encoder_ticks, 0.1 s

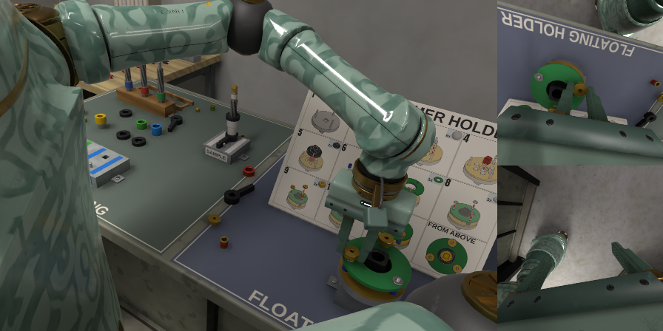R joints 92 -13 75 117 38 132 27, 320 -477 224, 0 0 -100, 0 -100 0, 110. L joints 101 22 -106 89 123 -91 140, 492 93 117, 0 0 -100, -74 67 0, 24. Torso joints 383. Base. Camera 221 -260 526, 21 81 -55, 98 -19 8
3094,1902,2898,3382,2479,3544,2361,110,3198,2304,838,3066,3449,1012,3644,24,383,0,0,2048

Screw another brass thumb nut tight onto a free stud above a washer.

3094,1902,2898,3382,2479,3544,2360,110,3190,2307,852,3068,3445,998,3572,1,383,0,0,2048
